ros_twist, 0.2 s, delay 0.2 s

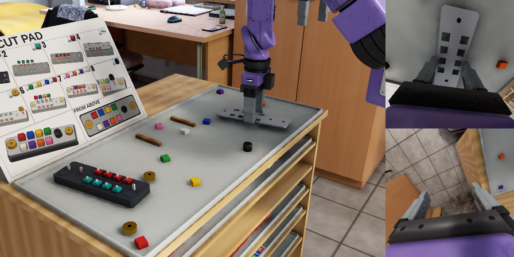R 501 -160 227, 0 0 -100, 0 100 0, 94. L 418 178 32, 0 0 -100, 41 -91 0, 57. Base. Camera -256 939 469, 70 -57 -43, -63 -77 -1

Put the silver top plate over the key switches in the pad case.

right_twist: {linear: {x: 0.000, y: 0.000, z: 0.000}, angular: {x: 0.00, y: 0.00, z: 0.00}}
right_gripper: {position: 0.094}
left_twist: {linear: {x: -0.001, y: 0.138, z: 0.076}, angular: {x: 0.03, y: 0.02, z: 1.14}}
left_gripper: {position: 0.047}
cmd_vel: {linear: {x: 0.000, y: 0.000}, angular: {z: 0.00}}
